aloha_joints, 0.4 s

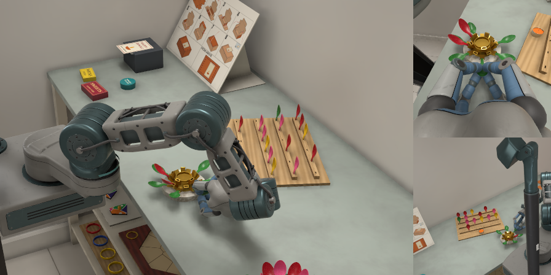R joints 72 -27 64 95 -66 54 39, 398 -150 44, -9 86 -51, 74 -28 -61, 8, tips 0 -13 156, 14 0 156, 0 14 156, -14 0 156. Torso joints 586. Base. Camera -285 -1374 1085, 42 74 -53, 88 -48 1
[1.258, -0.471, 1.120, 1.654, -1.160, 0.943, 0.676, 0.05, 0.000, -0.013, 0.156, 0.014, 0.000, 0.156, 0.000, 0.014, 0.156, -0.014, 0.000, 0.156, 0.586, 0.000, 0.000, 0.000]

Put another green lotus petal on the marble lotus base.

[1.266, -0.500, 1.108, 1.680, -1.132, 0.921, 0.658, 0.00, 0.000, -0.006, 0.153, 0.003, 0.000, 0.150, -0.001, 0.003, 0.150, -0.003, 0.001, 0.150, 0.586, 0.000, 0.000, 0.000]
